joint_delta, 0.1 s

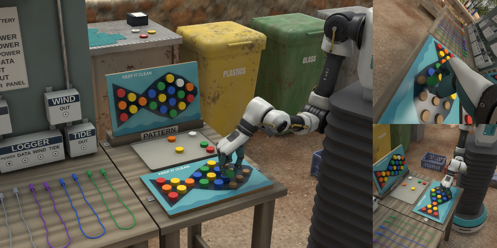R joints 5 4 108 -11 -78 23, 456 -291 59, 1 0 -100, 92 -40 1, 14, tips 15 27 124, 16 66 125, 6 45 63, -10 43 56, -22 42 51. Torso joints 405. Base. Camera 1484 490 850, -65 -62 -44, -69 72 1

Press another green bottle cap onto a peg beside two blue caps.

R504468477494529457487t502520494i503481494m500500500r500500500l501499501
